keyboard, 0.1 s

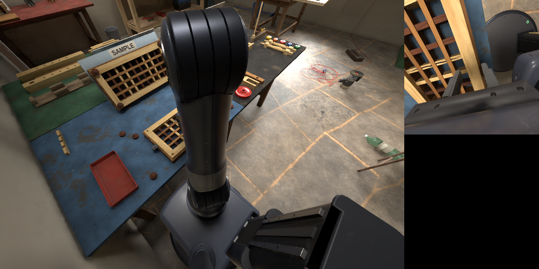R -59 579 399, -1 100 -1, 74 0 -67, 45. Base. Head -46 56. Camera 664, 0 83 56, 100 0 0

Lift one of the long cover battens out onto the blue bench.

> d16 f1 w18
